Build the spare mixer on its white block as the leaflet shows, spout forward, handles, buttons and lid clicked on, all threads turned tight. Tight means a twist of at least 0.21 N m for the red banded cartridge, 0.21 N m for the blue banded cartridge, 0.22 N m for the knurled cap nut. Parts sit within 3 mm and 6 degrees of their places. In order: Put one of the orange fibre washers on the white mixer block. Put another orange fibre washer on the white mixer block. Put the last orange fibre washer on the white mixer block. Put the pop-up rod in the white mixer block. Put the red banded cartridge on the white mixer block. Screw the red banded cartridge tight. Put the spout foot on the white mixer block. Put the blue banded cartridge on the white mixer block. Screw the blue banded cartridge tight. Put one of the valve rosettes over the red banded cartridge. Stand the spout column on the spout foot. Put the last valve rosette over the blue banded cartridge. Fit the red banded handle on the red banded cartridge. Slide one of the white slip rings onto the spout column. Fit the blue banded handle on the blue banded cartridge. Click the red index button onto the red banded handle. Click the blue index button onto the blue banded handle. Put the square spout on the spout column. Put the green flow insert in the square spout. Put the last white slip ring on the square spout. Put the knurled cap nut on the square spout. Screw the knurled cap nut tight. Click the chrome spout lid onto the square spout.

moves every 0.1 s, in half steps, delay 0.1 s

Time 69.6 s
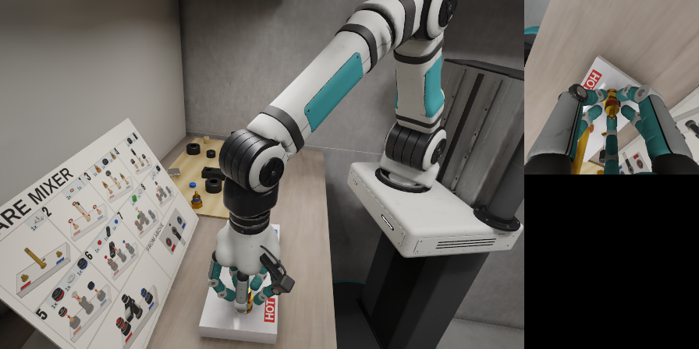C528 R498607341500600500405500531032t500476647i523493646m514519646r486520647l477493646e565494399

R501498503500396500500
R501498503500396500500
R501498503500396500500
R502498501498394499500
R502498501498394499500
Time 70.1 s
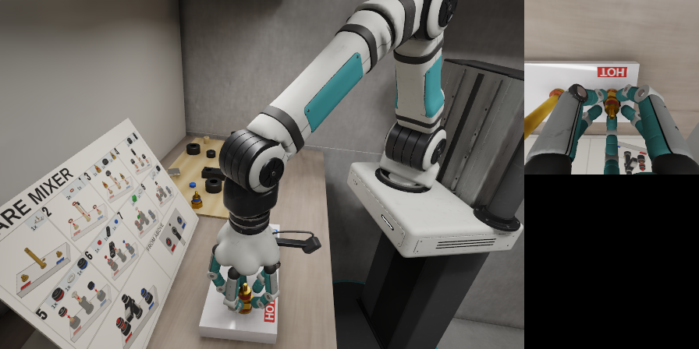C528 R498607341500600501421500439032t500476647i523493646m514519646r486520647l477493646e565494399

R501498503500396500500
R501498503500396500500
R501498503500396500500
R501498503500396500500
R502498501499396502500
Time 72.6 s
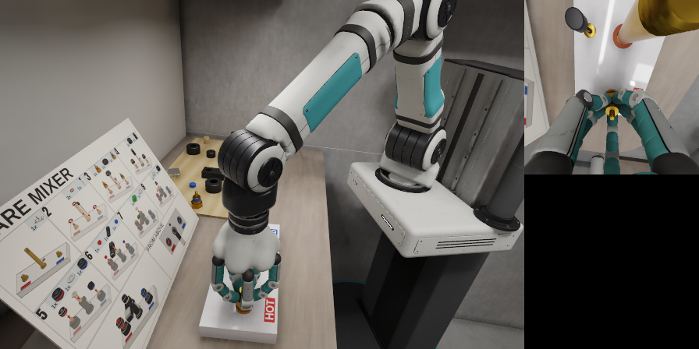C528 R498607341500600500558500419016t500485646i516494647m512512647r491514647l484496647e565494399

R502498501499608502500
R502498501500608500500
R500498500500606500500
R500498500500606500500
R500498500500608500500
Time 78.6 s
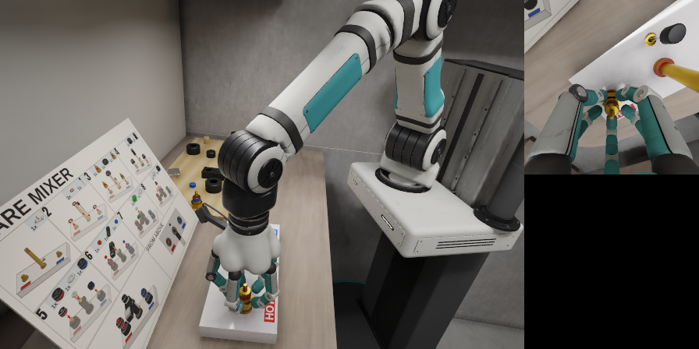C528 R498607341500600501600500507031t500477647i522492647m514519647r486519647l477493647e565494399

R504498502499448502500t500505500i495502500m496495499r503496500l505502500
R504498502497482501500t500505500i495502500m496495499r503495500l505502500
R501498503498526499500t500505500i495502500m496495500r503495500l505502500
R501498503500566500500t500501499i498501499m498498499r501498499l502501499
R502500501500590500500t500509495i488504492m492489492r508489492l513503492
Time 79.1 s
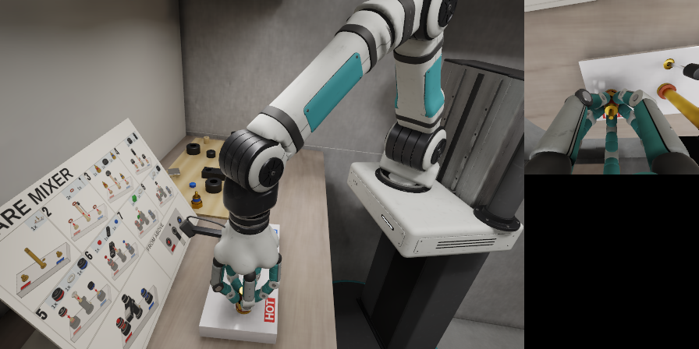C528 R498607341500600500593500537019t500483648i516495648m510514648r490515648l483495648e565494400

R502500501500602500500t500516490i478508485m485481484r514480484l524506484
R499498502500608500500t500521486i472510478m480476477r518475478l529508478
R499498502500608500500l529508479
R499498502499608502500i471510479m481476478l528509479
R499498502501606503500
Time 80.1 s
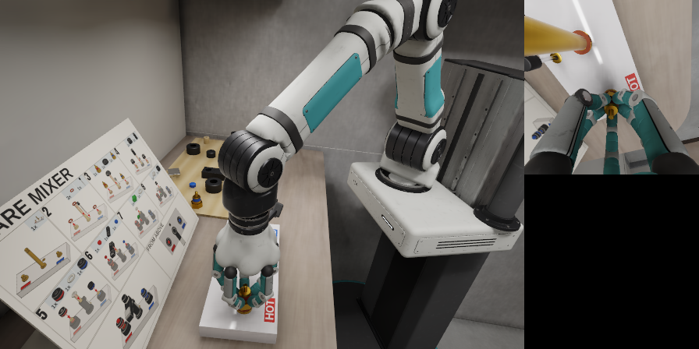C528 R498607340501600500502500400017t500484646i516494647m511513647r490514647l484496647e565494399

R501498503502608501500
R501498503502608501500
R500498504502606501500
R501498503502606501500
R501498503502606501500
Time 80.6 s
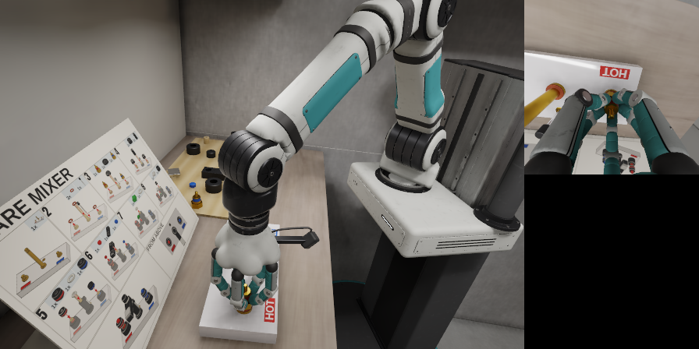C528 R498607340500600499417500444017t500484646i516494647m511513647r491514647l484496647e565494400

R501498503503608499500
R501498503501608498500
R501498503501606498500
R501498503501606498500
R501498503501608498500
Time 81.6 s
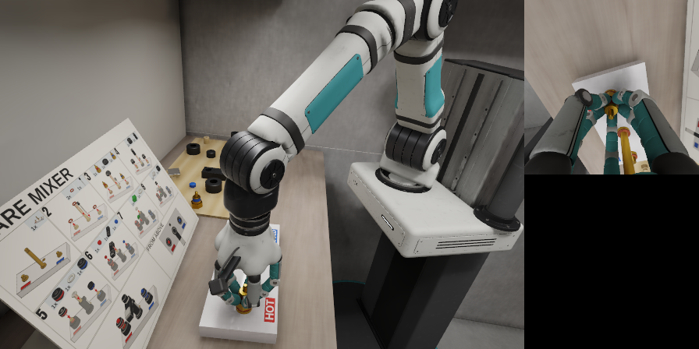C528 R498607341500600501483499599017t500484646i515494647m511513647r490514647l484496647e565494399

R501498503498598499500
R502498501498582499500
R502498501498548499500
R501498503499518502500
hold
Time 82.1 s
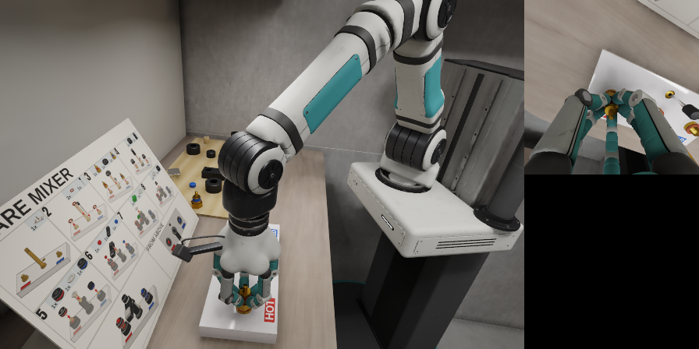C528 R498607341500600501557499582017t500484646i515494647m511513647r490514647l484496647e565495399

hold
R501498503498496499500t500520488i472510479r517476479l528508480
Rt500513491i480508485m486483485r512482485l520505486
R501498503497494501500t500499498i497502495m497498495r502497495l503500496
R501498503497492501500t500489500i510498499m505509499r494507499l491496499
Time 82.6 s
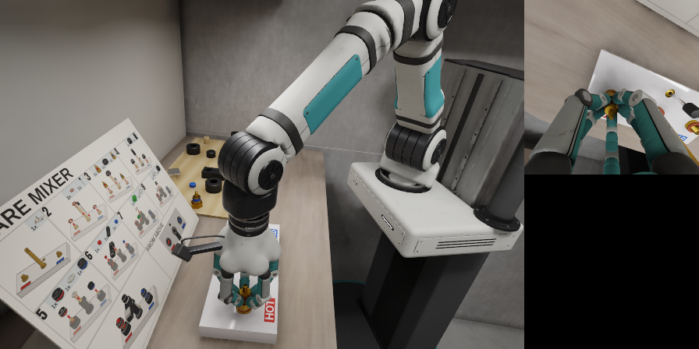C528 R498607341500600501558499582017t500484646i515494647m511513647r490514647l484495647e565495399

R502496501497490501500t500488501i512497500m506510500r493509500l489496500
R502494501500486500500t500489502i512497502m507510502r493510502l489496502
R502498501500460500500t500496501i506498501m503505501r497505501l495498501
R502500501500432500500i501500500m501501500r499501500
R503498504500410500500t500501500l501500500
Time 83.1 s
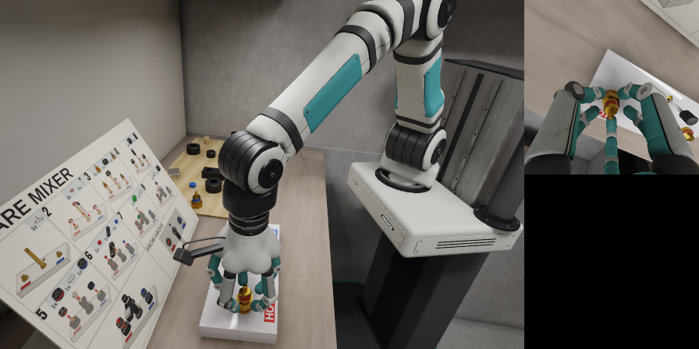C528 R498607341500600500542500591042t500471647i527491646m517523647r483523646l473491646e565495399

R503496504500400500500i499500500
R501498503498396499500
R502498501498394499500
R502498501500394500500
R502498501500394500500
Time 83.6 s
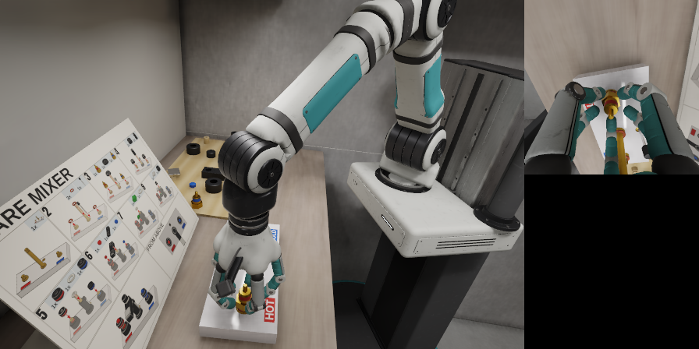C528 R498607341500600500454500589041t500472647i526491646m517523646r483523646l473491646e565494399

R501500503500396500500
R501502503500398500500
R501504503500398500500
R502504501500396500500
R502504501500394500500
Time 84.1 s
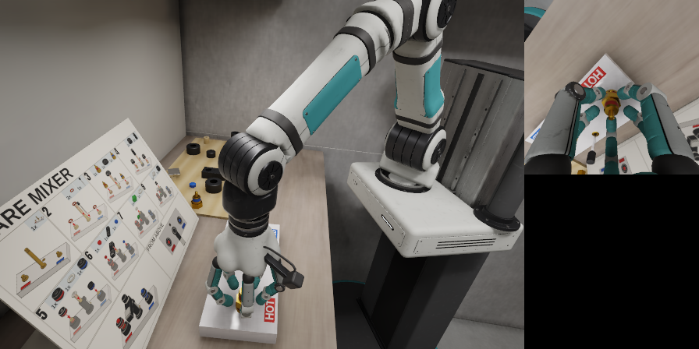C528 R498608341500600500401500512041t500472647i526491646m517523646r483523646l473491646e564495399

R502506501500394500500
R501506503500394500500
R503506504500396500500t500502499m499499500r501499500l501501500
R503504504500406500500t500506499i496501500m497497500r503497500l504502500
R501504503500420500500t500505500l504502500
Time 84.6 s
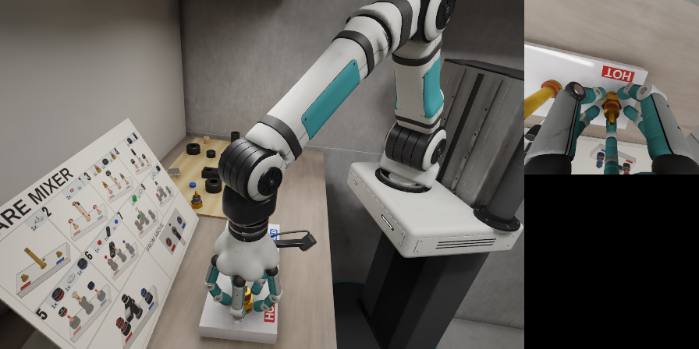C528 R498610341500600500436500424040t500472647i526491646m517522646r483523646l474491646e564495399

R502502501500448500500t500504500i496501500m497496500r503497500l505501500
R502500501500476500500t500504500i496502500m497496500r502496500l505501500
R504498502500492500500t500504500i496502500m497496500r502496500l505501500
R501498503500504500500t500499500i496502500m497496500r502496500l502501500
R501498503500530500500i495501500m500500499r500501500l500500499
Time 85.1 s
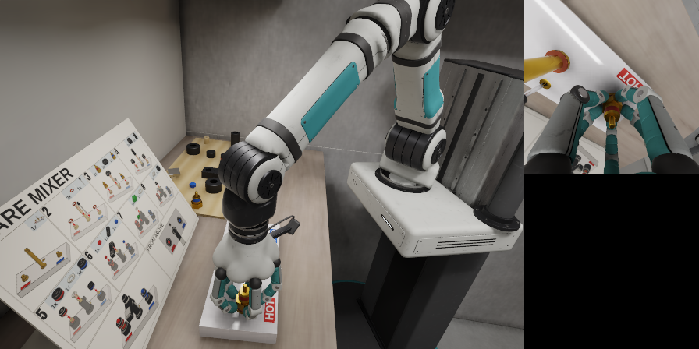C528 R498611341500600500472500404028t500479647i521493646m513518647r487518647l479493647e564495398

R501498503500556500500t500507497i492502496m494492495r505493496l510503495
R501498503500574500500t500519490i477508485m485480484r514480485l525508484
R501498503500584500500t500527483i466512472m477470472r521469473l536512472
R501496503499586502500t500528481i464513469m476469469r522468469l538513469
R501496503499586502500i465513470r521468470l537513470
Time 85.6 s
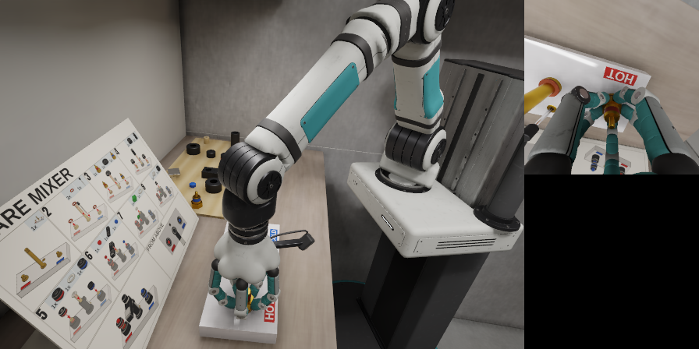C528 R498611341500600501428501431024t500481645i518493646m512515646r489518646l481494646e563496398

R501494503499588502500m476470470r519467471
R499494502500588500500t500526482
R499494502500588500500
R499494502499588502500
R501494503499586502500
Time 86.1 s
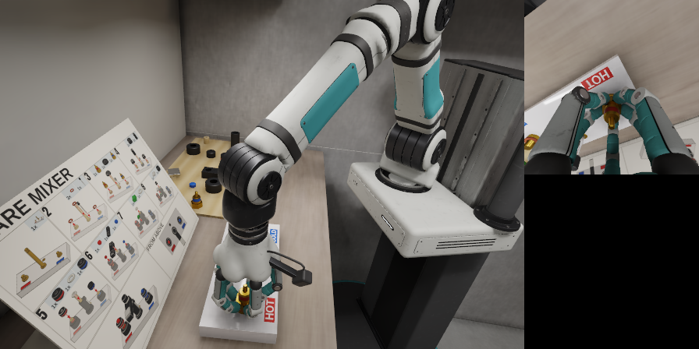C528 R498611341501600501400501505023t500481645i517493645m512515645r490518645l482494646e563496398

R501494503499586502500
R499494502499588502500
R501494503499588502500
R501494503500586500500i466513472r518466471
R501494503500586500500
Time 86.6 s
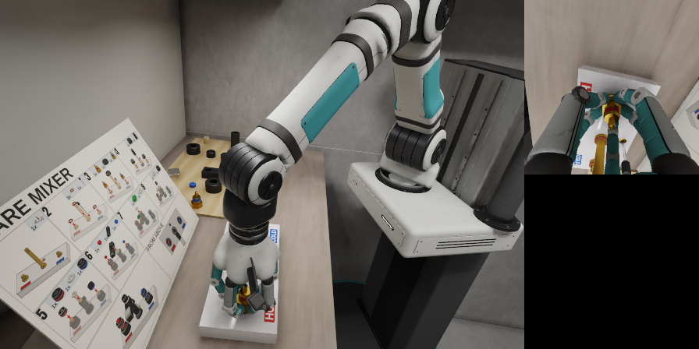C528 R498611341500600500435500576023t500482645i517493645m512515645r490518645l482494646e564495398

R501494503499580502500
R501494503499568502500
R499494502500542500500i467515471m474472470r515465471
Ri467518472m471473470l537508471
Ri468519472m470474470r512463471l537506471
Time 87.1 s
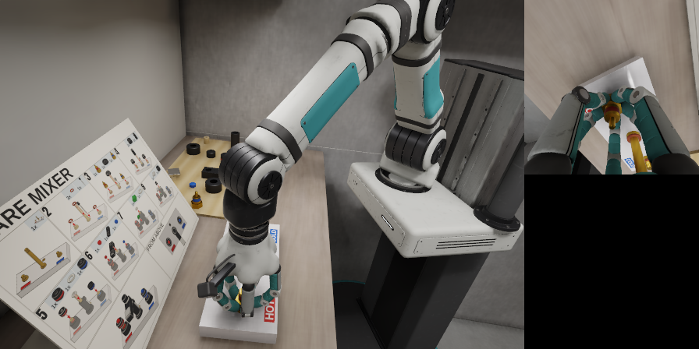C528 R498612341501600500493500600023t500482645i516490645m516512645r494519645l482497645e563496398

hold
R499494502499504502500t501527482i468520472m469475470r511462471l538505471
R499494502499512502500
R499494502500518500500t501527482i469521472r511462471l538504470
R499494502500524500500
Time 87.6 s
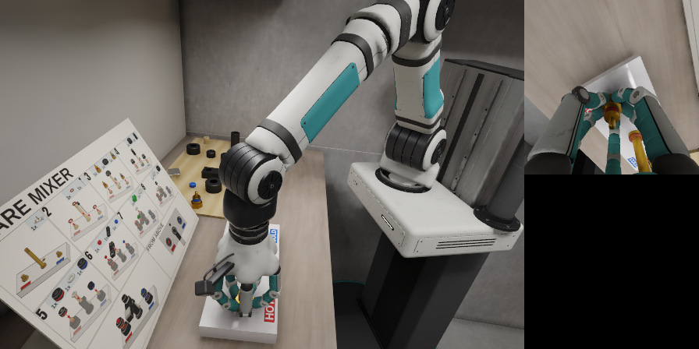C528 R498612341500600500498500600023t500482645i517490645m515513645r493519645l482497645e564495398

R499494502499524502500t501527482i469522472m468476470r511462471l538504470
R499494502499516502500t501527482l539503470
Rt501527481i470523472r510461470l539503469
Rt501527481m467476469l539502469
Rt501527481
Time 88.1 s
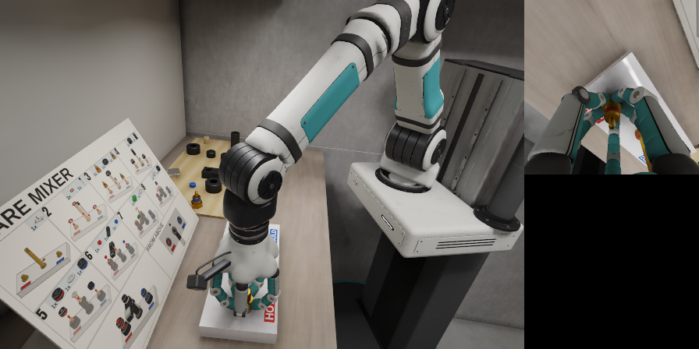C528 R498612341500600500511500599023t500482645i517491645m515513645r492519645l482496645e564495398

R499494502500504500500t501527481i470524472m467477469
R499494502500512500500t502527481
R499494502499522502500t502527482i471524472m467477469r511461470
R501494503499526502500t502526482m466477469
R500494504500524500500t502525482i471524472r516466470
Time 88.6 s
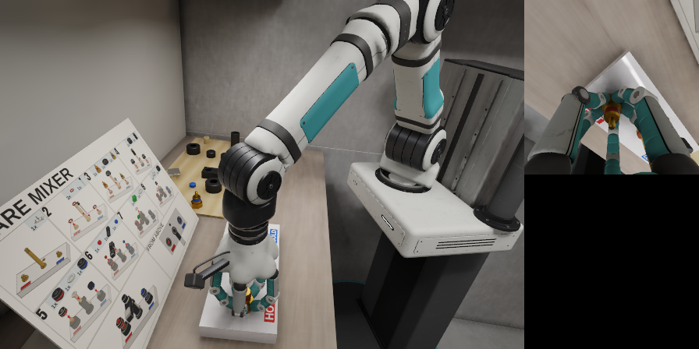C528 R498612340500600500518500598022t500482645i517492645m515513645r487514645l483494645e564496398

R500494504500518500500t502525483i470523472r523474474l537504470
Rt502525483m464477468r524475474
Rt502524483r524475473l537503471
Rt502524483m463477467r524475473
Rt501519488i473517478m469479474r520480481l529502479
Rt500507497i491506495m490492495r507492495l511501495
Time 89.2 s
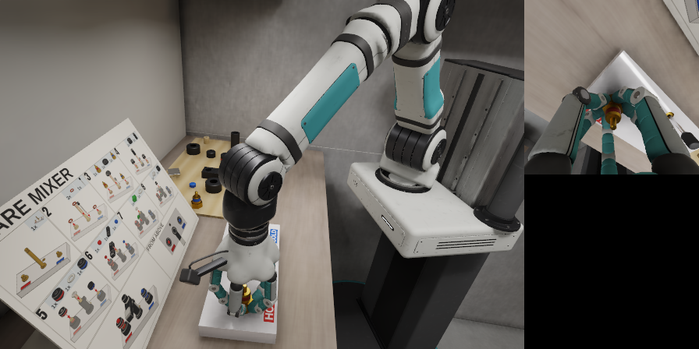C528 R498612340500600500527500596022t500483645i517492645m516514646r484510644l484494645e564496398

Rt500499500i500501500m500500501r500499500l500500501
Ri501500500m500501500r500501500l499500500
Rt500500499r500501499
Ri501501499m499501499l501500498
Rt500499499i503501499m501503499r499502499l499499498
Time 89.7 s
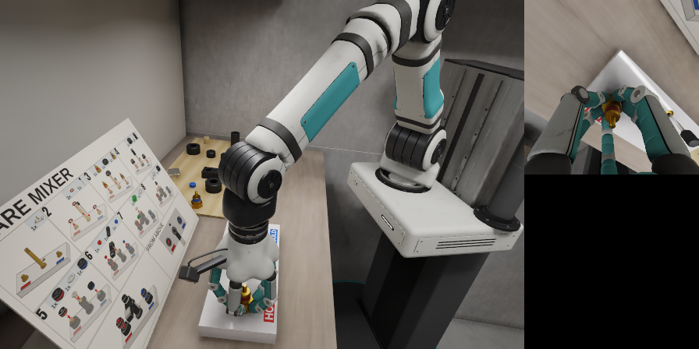C528 R498611340500600500529500596027t500480646i519490646m518514646r482511645l481494646e564495398

Rt500494500i507500500m502507500r499507501l495498500
Rt500492500i507501500m500507500r499509501l493497500
Rt500493501i505500501m499505501r501508502l493498501
Rt500497501m498502501r502505501l497499501
Rt500500501i501500501l499500501
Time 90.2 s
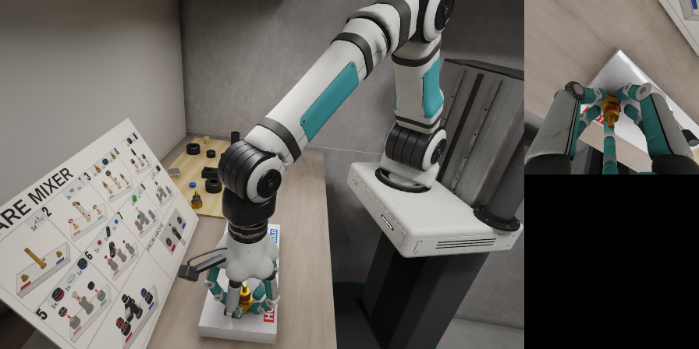C528 R498611341500600500530500595039t500472646i526491646m518521646r481520646l475491646e564495398

hold
hold
Rm500501500
hold
Rr500501501
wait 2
R503484504
R503470504
R501460503
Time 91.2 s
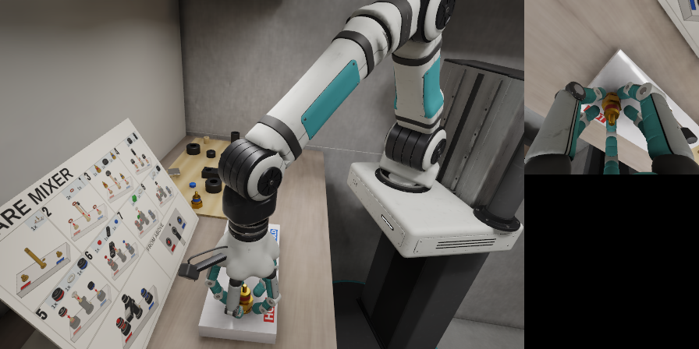C528 R498609341500600500530500596040t500472647i527491647m517523647r483523647l474491647e564495399

R499456502t500498500i502500500m500501500r500501500l498500500
R492450507500506500500t500495500i505499500m502504500r498504500l495499500
R480448516500514500500t500491500i508498500m505507500r495507500l492498500
R456448538500530500500t500490500i510497500m506508500r494509500l490497500
R433452559500546500500t500490500i510497500m506508500r494508500l490497500
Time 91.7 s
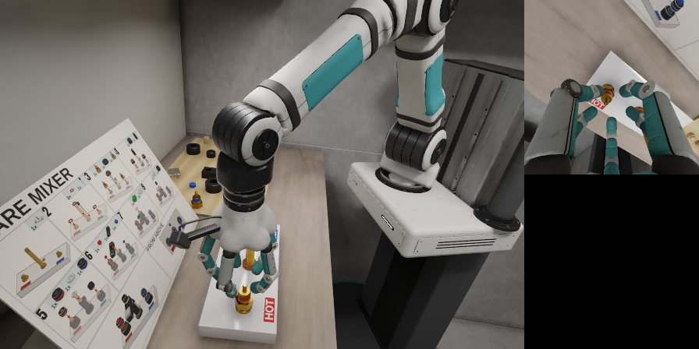C528 R495597343500600500537500593052t500465647i532490647m520527647r480527647l468490647e567493402

R425460582500550500500t500494500
R431472597500542500500
R446484610500530500500
R460494617502518501500
R474500622502510501500
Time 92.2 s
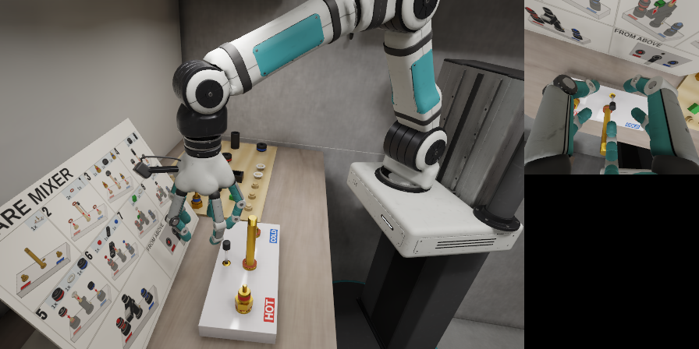C528 R477590367500600499568500573068t500458647i540487647m525534647r475534647l460487647e562492410

R483504623502508501500
R484508624502510501500
R484510624502516501500
R484514624500526500500
R483516623500532500500
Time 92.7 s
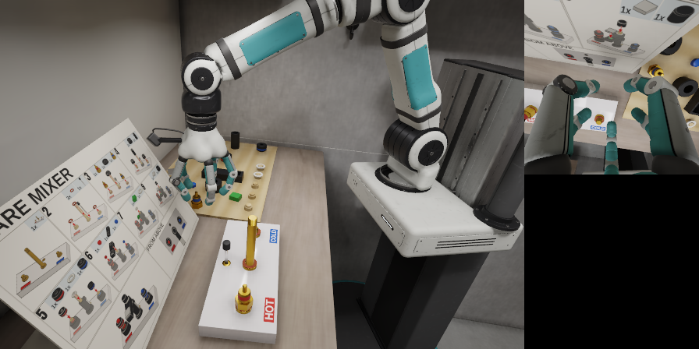C528 R471592400500600500576500564068t500458647i541487647m525534647r475534647l460487647e563490421

R473520620502534501500
R461526613502526501500
R438536587502500501500
R423544560502470501500
R422548530502452501500
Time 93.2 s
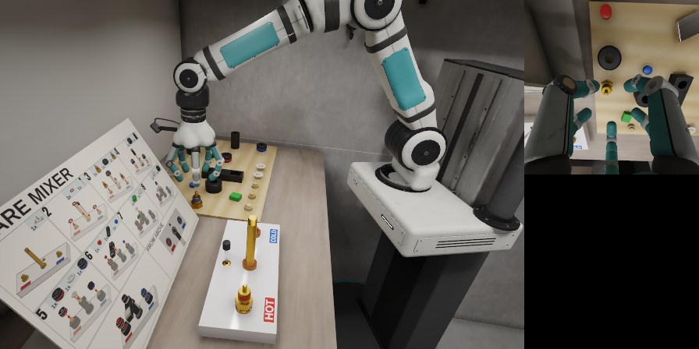C528 R459600428500600500585500552068t500458647i541487647m525534647r475534647l460487647e554494430

R434548507500448500500
R458540497500462500500
R480532496501478503500
R493518496501490503500
R498508499
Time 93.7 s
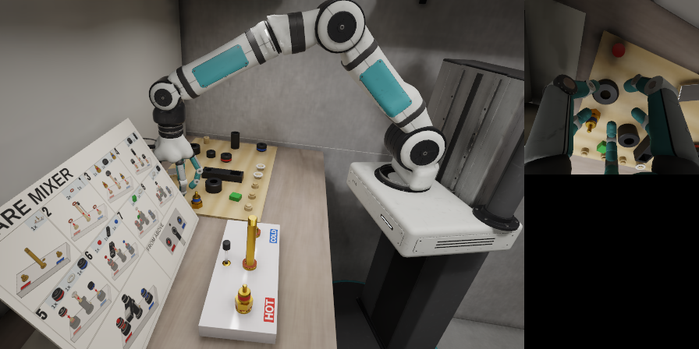C528 R447611430501600500564499577068t500458647i541487647m525534647r475534647l460487647e539505431

R500502500
hold
hold
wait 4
R503498499
hold
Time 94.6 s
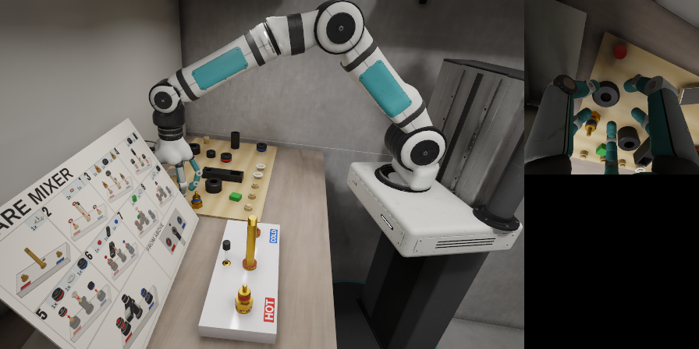C528 R446612430500600500563500577068t500458647i541487647m525534647r475534647l460487647e539506431

hold
R502498501500498500500
hold
hold
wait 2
R499506502
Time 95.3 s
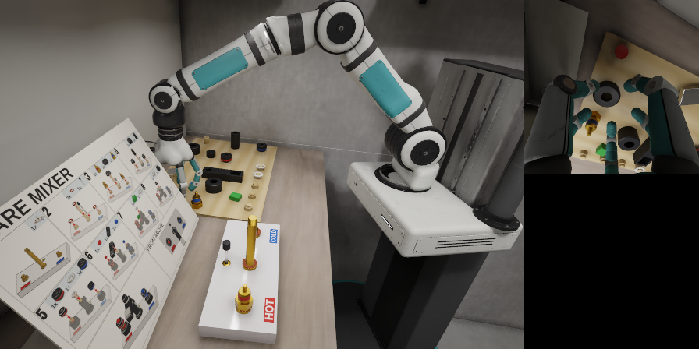C528 R446612430500600500563500578068t500458647i541487647m525534647r475534647l460487647e539506430

R497512501
R497520501
R502524501
R502522501
R502518501
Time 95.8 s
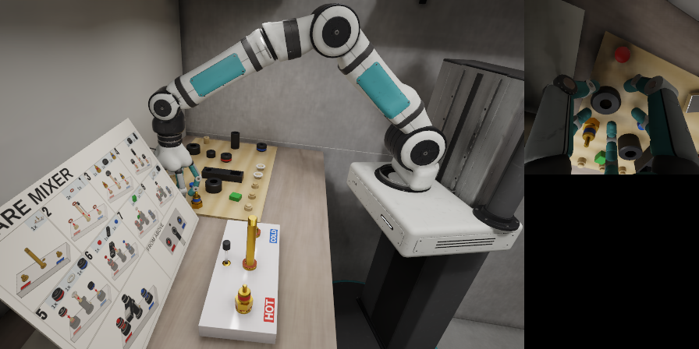C528 R446617430501600500563499578068t500458647i541487647m525534647r475534647l460487647e537508430

hold
hold
Rt500502500i498500500m499498500r501498500l502500500
Rt500505500i495501500m497495500r503495500l505501500
Rt500505500
Rt500505500i495502500m496496500r503496500l505502500
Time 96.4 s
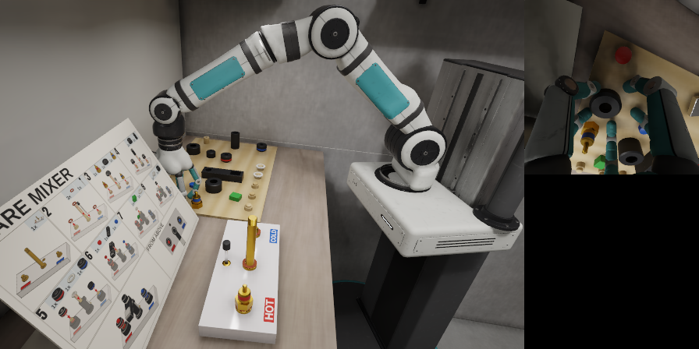C528 R446618430500600500563499578062t500461647i538487647m523531647r477531647l462488647e536508430

Rt500505500i495502500m496496500r504496500l505502500
Rt500505500i495502500m496496500r504496500l505502500
Rt500505500i495502500m497495500r503495500l505502500
Rt500505500i495502500m497495500r503495500l505502500
Rt500500499i495502500m497495500r500499500l501500500
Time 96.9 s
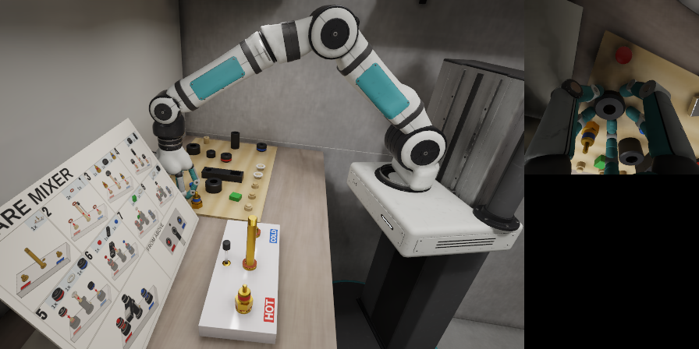C528 R446618429500600500563499578048t500467647i531490647m518525647r481526647l467490647e536509430

Ri495501500m497495500
Rt500500499i495501500m499499499
R502502501i499500499m499498499r501498499l502501499
Rt500507498i492503496m494492496r507491496l511503496
Rt500512495i485505492m489485492r512484492l519506492
Rt500515494i480507490m487482489r514481490l523507490
Rr512482490
hold
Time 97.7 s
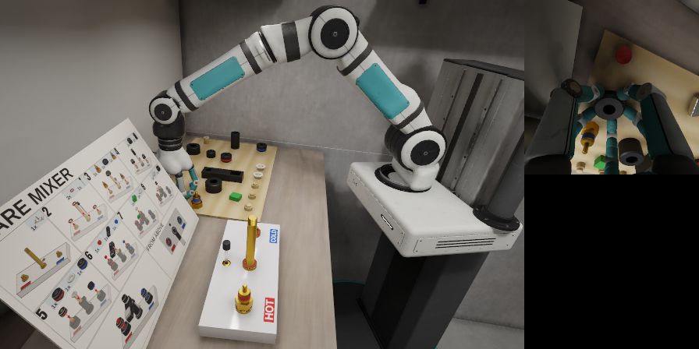C528 R446619430501600500563500578042t500468646i525492646m515521646r483525646l469490646e536509430

hold
Rr511482490
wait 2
R502486501
R505470503499502502500
R519444506499510502500
R538424510500516500500
R563418503500514500500
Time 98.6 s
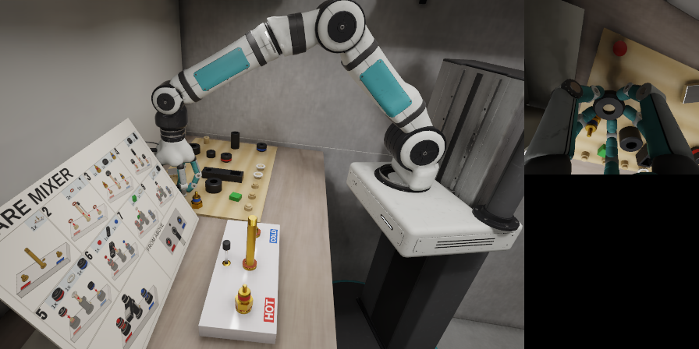C528 R448611430500600500566500575042t500468646i525492646m515520646r483524646l469490646e539505431

R581426485500508500500
R582436454500488500500
R576446425501468498500m487484490r510481490
R566454406501456498500
R562460400501452498500
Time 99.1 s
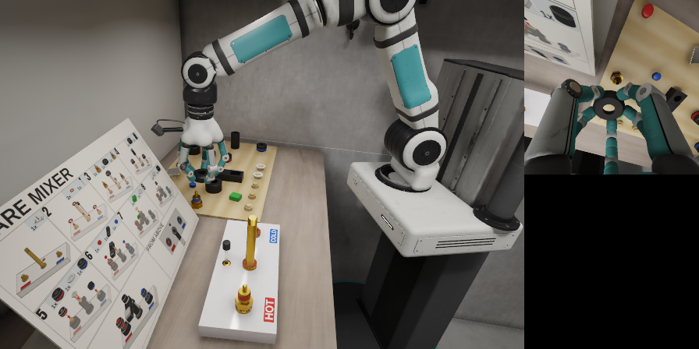C528 R468593419499600500558500581042t500468646i525492646m515521646r482524646l468489646e560490428

R560460399499452497500
R560458399498454499500
R560458400498454499500
R560460400498454499500
R558464399498454499500
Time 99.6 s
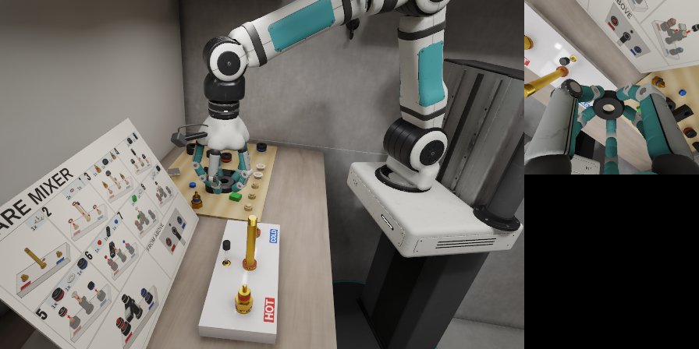C528 R484583392499600501519499598042t500468646i525492646m515521646r482524646l468489647e574485423

R560470400499454497500
R553482413499460497500t500515494i482506491m489484491l522509490
R544492428498468499500
R532502451498478499500
R519506469498486499500
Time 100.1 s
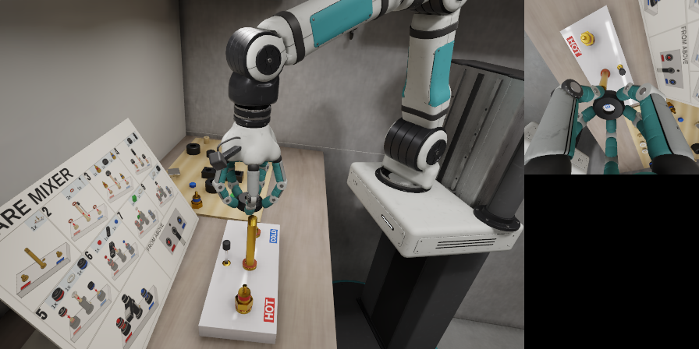C528 R498578368500600501483499599042t500468646i525492646m515520646r482524646l468489647e580484419

R509508487498492499500
R504506497
hold
Ri482505491l523509489
hold
hold
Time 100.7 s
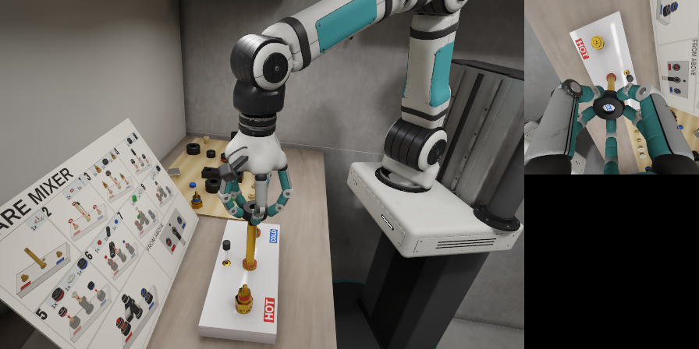C528 R499580365500600500478500598042t500468646i525491646m515520646r482524646l468490647e580484418

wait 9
R501502503
R500508504
R499512506
R500514504
R501520503
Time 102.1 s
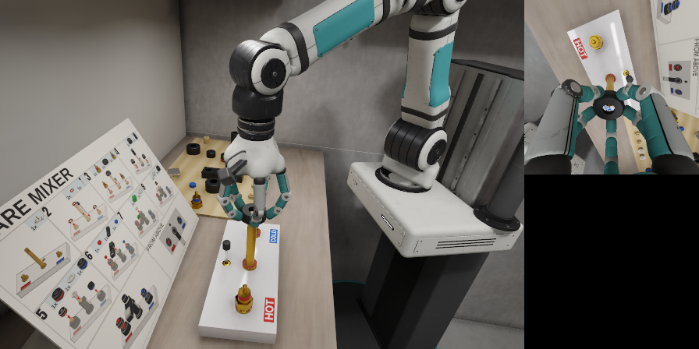C528 R499582366500600500478500598042t500468646i525491646m515520646r482524646l468490647e580484417

R502528501
R502542501
R502554501
R501560503t499515493i483506492m488485491r510481490l523508489
R501560503499500502500
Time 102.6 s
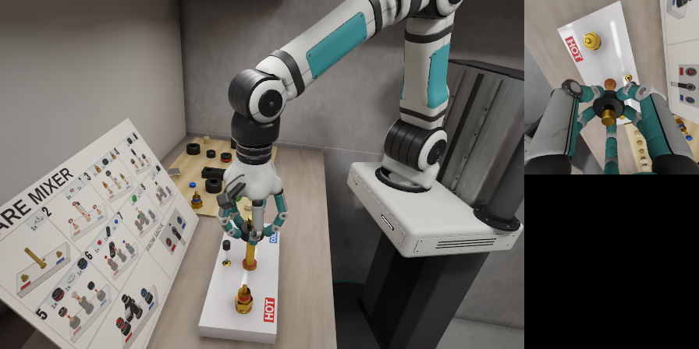C528 R499594366501600500478500598042t500468646i525491646m515520646r482524646l468490647e576485415

R504558502
R504548502
R503534504
R501520503
R501508503
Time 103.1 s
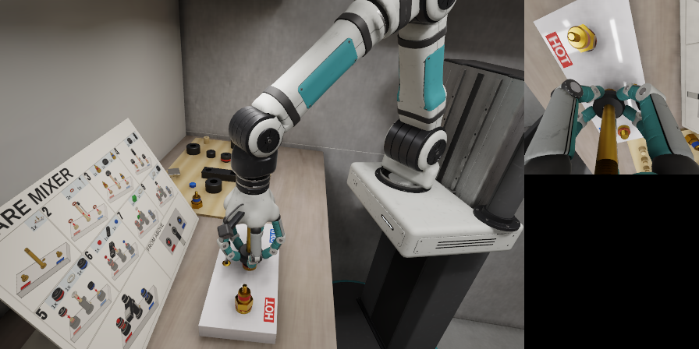C528 R499607366500600500478500598042t500469646i525492646m515521646r482524646l468489647e571488412

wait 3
R502498501
Rt500508497i491503496m494492496r505490496l512505495
Rt500499500i499500500m500499500r500499500l501500500
Ri501500500m500501500r500501500l499500500
hold
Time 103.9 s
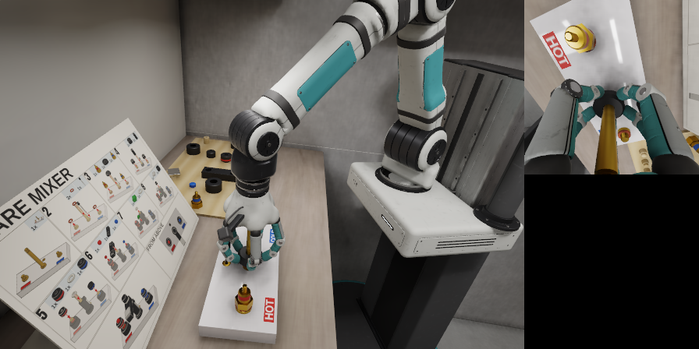C528 R499608366500600500478500598044t500468646i526491646m515521647r481525647l468489647e570488412

Rt500500499i501500499m500500499r500500499l500500499
Rt500499500m501500500l499500500
Rt500494500i508497500m505506500r496504500l496499500
Rt500495501i508497501m506508500r496505500l497499500
Rt500497501i507498501m505507500
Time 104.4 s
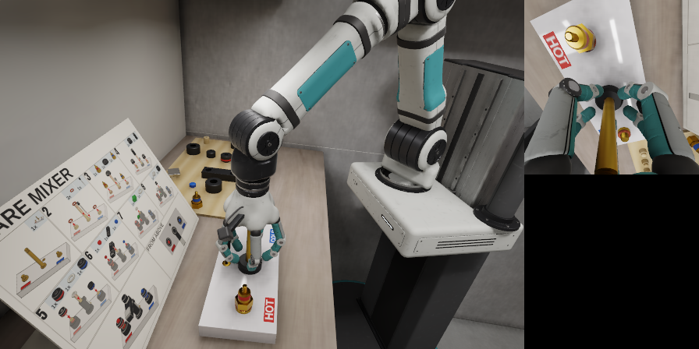C528 R499608366500600500478500598048t500465646i528491646m517523647r481526646l466489647e570488412

Rr499502500
hold
hold
R501484503t500504500i497501500m498497500r502498500l503501500
R501466503t500507500i493502500m496494500r504495500l506502500
